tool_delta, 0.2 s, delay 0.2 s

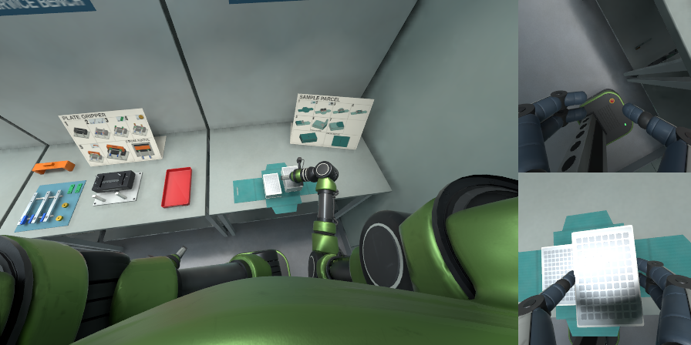R 170 791 424, -12 90 41, 99 7 13, 77, tips 0 -46 145, 12 48 146, -12 48 146. L -346 804 26, -23 97 12, 47 0 88, 44, tips 0 31 130, 12 -30 131, -12 -30 131. Base. Camera 892, 0 87 50, 100 0 0

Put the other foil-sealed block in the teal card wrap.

R494503515500500500485t500535493i500470496m500468496 L500500500500500500501t500499500i500500500m500500500 B500500500
